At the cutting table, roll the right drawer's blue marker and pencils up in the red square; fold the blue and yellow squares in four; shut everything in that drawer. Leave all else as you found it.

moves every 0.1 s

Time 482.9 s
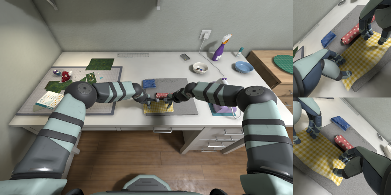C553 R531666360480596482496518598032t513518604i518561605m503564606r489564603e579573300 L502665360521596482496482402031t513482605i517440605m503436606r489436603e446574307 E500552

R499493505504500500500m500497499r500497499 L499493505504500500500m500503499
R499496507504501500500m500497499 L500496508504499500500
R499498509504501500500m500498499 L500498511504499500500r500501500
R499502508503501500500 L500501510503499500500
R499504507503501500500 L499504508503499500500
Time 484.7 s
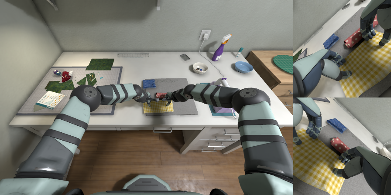C552 R531667367479597491498509600030t513518604i518561605m503560605r489560602e578576302 L502667367522597491498491400030t513482605i517440605m504439605r490439602e449578307 E500552

Rr501502500 Lr499500500
Rm500502501 L500502498
hold
Lm500499501
Rr499502501 L499502498r500499501
Rm500503501
R499502498 L499501498
R500497497 L499493497
R500492497 L498484496500501500500
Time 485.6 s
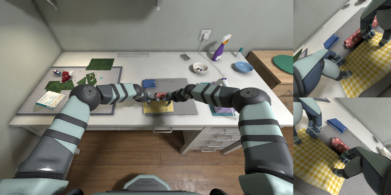C552 R531667366479597491498509600031t513518604i518561605m503562606r489562603e578576301 L502665367521597491498491400030t513482605i517440605m503439606r489438603e449577307 E500552

R501486497500500500500 L496481494502505500500
R502483494m500499499r500499499 L494485489503510500500m500501500r500501500
R504483491501500499500 L491488486505514501500
R506484488502500498500 L490489483506517501500
R509486485502501497500 L489491481506517500500
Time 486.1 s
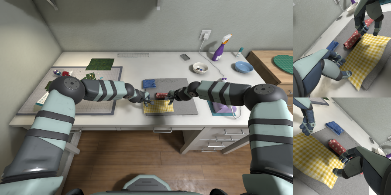C552 R534659363481598493498507600030t513518604i518561605m503561605r489562602e582570299 L498658361518598494475499403030t513482605i517440605m503440606r489439603e439568307 E500552

R511488482502501497500 L488492479506517500500
R514489479502500497500 L487494476505517501500
R515490478502500497500 L487495475505517501500e474495494
R516491476502500497500 L487495475506517500500e473497493
R516492475502500497500t500499500i500501500 L486496474506517500500t500499500i500501500
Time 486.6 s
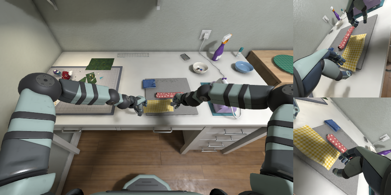C552 R541654353486599496499504600030t513518604i518561605m503561605r489562602e592564293 L492656350516599499449507414030t513482605i517440605m503440606r489439603e425563304 E500552

R515492476502500498500 L487496474506517500500
R515493477502501498500e519497484 L487499474506517500500m500501500r500501499
R514493478502501497500e517499485 L487499475505517499500
R513494479502500497500m500501500r500501500 L488500475504517497500r500501500
R513494479502500498500 L488501475504518496500
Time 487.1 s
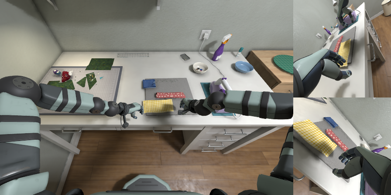C552 R550650340491600501500499600032t512517604i518562605m503562605r489562602e602562285 L485655336519598503424517437028t513481605i517441605m503441606r489440602e413561299 E500552

R513495479502500498500 L488501474504517496500t500499500
R513495479502500497500 L488501473504517495500
R513495478502500497500t500499500 L488502473505517495500i501501500
R512495478501500498500 L488503473504517495500
R513495478501500498500 L489504472504517495500m500501500r500501500
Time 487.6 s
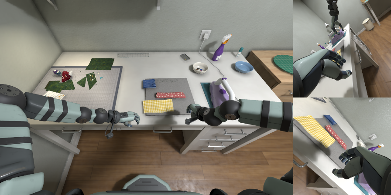C552 R556648331494600504500496600033t512517604i518562605m503562605r489562602e610561275 L480656323527596504411527463027t513481605i518441605m503441606r489440602e403564294 E500552

R514496478502500497500 L489504471504517495500
R513497478502500497500i500501500 L489505472504517496500
R511498479502500498500 L490505474503516496500
R510498481 L491505476503514496500t500499500
R508499484501500499500 L493505480503511497500
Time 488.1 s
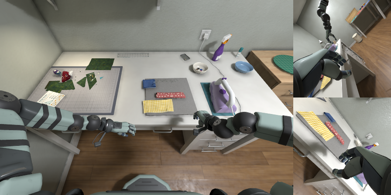C552 R563646319498600507500493600033t512516604i518563605m503562605r489562602e618564262 L475659308536593500407536494026t513480605i518441605m503442606r489441602e399566292 E500552

R506499488501500498500 L495504485502508498500
L497502492
hold
L499500499500500500500
hold
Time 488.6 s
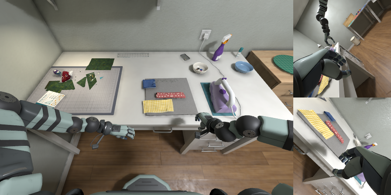C552 R565646318500600508500492600033t512516604i518563605m503562605r489562602e620566259 L474660305537593499407537500026t513480605i518441605m503442606r489441602e398567291 E500552

R500499498
L500499499
hold
hold
L501500499
hold
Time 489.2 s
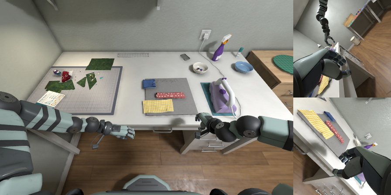C552 R565646317500600508500492600033t512516604i518563605m503562605r489562602e620566259 L474660305537593499407537500026t513480605i518441605m503442606r489441602e398567292 E500552

hold
hold
B502499500
B509497500
B519494500
B530491501
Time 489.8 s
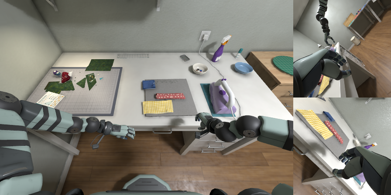C552 R565646318500600508500492600033t512516604i518563605m503562605r489562602e621566262 L474660306537593500407537500026t513480605i518441605m503442606r489441602e399567295 E500552

B538489501
B545487501
B550485500
B552484501
B553484501
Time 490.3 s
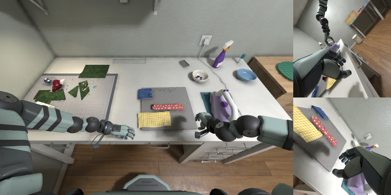C552 R565646318500600508500492600033t512516604i518563605m503562605r489562602e620566259 L474660306537593499407537500026t513480605i518441605m503442606r489441602e399567292 E500552

B551484501
R499499498 B548485500
B542487500
B535490501
L498499498 B525493501
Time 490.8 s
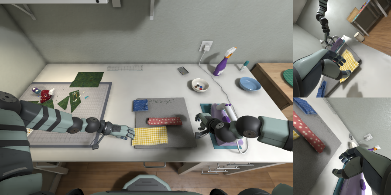C553 R564646317500600508500492600033t512516604i518563605m503562605r489562602e619566257 L474660304537593499407537500026t513480605i518441605m503442606r489441602e398567290 E500552

B516495500
hold
hold
hold
hold
